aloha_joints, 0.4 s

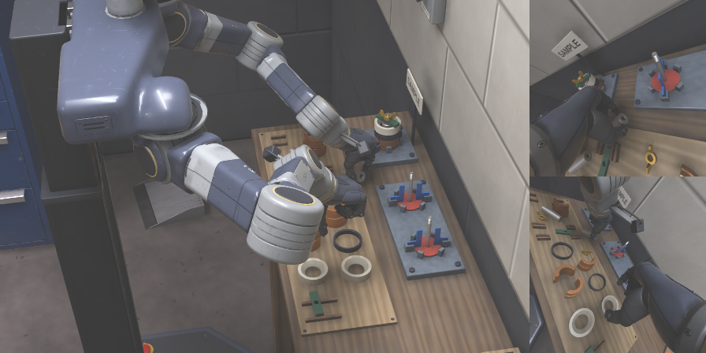R joints 57 95 -119 128 40 -39 62, 376 -127 122, -1 1 -100, 82 57 0, 36, tips 15 12 124, 14 82 126, 7 44 74, -10 40 66, -21 39 59. L joints 27 54 -96 95 17 -98 102, 475 101 37, -1 1 -100, -83 -55 0, 11, tips 16 -28 124, 16 -62 126, 7 -45 62, -10 -43 55, -22 -42 51. Torso joints 607. Base. Camera 112 -1357 1299, 8 76 -64, 99 -14 -5
[0.471, 0.939, -1.681, 1.661, 0.302, -1.703, 1.788, 0.11, 0.016, -0.028, 0.124, 0.016, -0.062, 0.126, 0.007, -0.045, 0.062, -0.010, -0.043, 0.055, -0.022, -0.042, 0.051, 0.999, 1.666, -2.079, 2.232, 0.692, -0.676, 1.078, 0.37, 0.015, 0.012, 0.124, 0.014, 0.082, 0.126, 0.007, 0.044, 0.074, -0.010, 0.040, 0.066, -0.021, 0.039, 0.059, 0.607, 0.000, 0.000, 0.000]

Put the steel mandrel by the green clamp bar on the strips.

[0.594, 0.923, -1.719, 1.775, 0.259, -1.661, 1.808, 0.00, 0.017, -0.039, 0.121, 0.017, -0.050, 0.122, 0.007, -0.045, 0.062, -0.010, -0.044, 0.055, -0.022, -0.042, 0.051, 0.999, 1.666, -2.079, 2.232, 0.692, -0.676, 1.078, 0.37, 0.015, 0.012, 0.124, 0.014, 0.082, 0.126, 0.007, 0.043, 0.074, -0.010, 0.040, 0.066, -0.021, 0.039, 0.059, 0.607, 0.000, 0.000, 0.000]
